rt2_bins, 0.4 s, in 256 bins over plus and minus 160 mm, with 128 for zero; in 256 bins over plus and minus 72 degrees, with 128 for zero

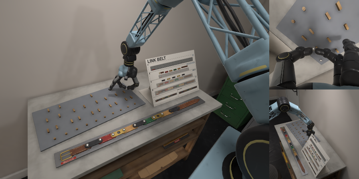R 757 -213 65, 5 3 -100, 77 64 6, 6, tips 0 -17 158, 30 100 174, 0 12 160, -30 98 175. Camera 161 298 633, 57 -57 -59, -67 -74 6

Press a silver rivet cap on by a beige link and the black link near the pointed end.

0 53 156 136 128 128 163 255 128 128 128 128 128 128 128 128 128 128 128 128
